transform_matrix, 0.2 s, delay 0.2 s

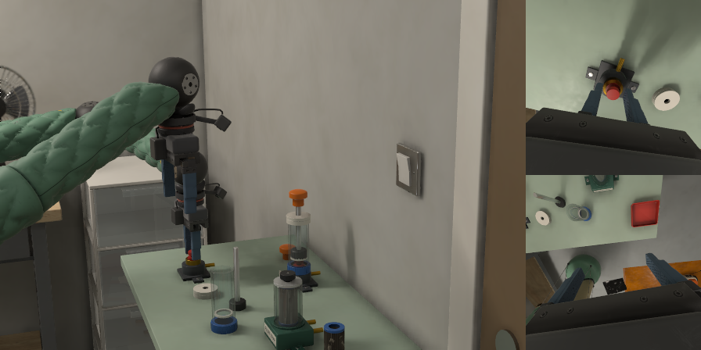R 576 -618 321, 0 0 -100, 0 -100 0, 110. L 731 -205 59, 0 0 -100, 0 -100 0, 38. Camera 156 -1962 724, 39 89 -25, 91 -40 -2
right matrix: 1.000 -0.001 -0.002 0.576 -0.001 -1.000 0.000 -0.618 -0.002 0.000 -1.000 0.321; gripper: 0.110
left matrix: 1.000 -0.001 -0.001 0.731 -0.001 -1.000 -0.002 -0.205 -0.001 0.002 -1.000 0.059; gripper: 0.038

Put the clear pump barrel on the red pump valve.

right matrix: 1.000 -0.001 -0.002 0.601 -0.001 -1.000 0.001 -0.595 -0.002 -0.001 -1.000 0.294; gripper: 0.078
left matrix: 1.000 -0.001 0.000 0.730 -0.001 -1.000 -0.003 -0.194 0.000 0.003 -1.000 0.096
